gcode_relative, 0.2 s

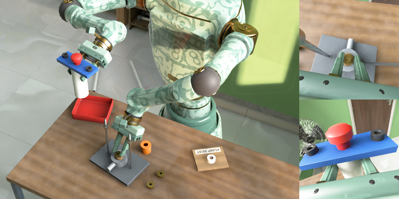R 585 -82 354, 95 6 -31, 6 -100 -1, 48. L 574 92 72, 57 4 -82, 6 -100 0, 23. Base. Camera 1299 878 1394, -53 -47 -70, -67 74 1

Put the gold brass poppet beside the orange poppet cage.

T1 G91 G1 X0.0 Y0.0 Z0.0 A0.0 B0.0 C0.0 S39.8
T2 G91 G1 X0.0 Y0.0 Z0.0 A0.0 B0.0 C0.0 S8.6
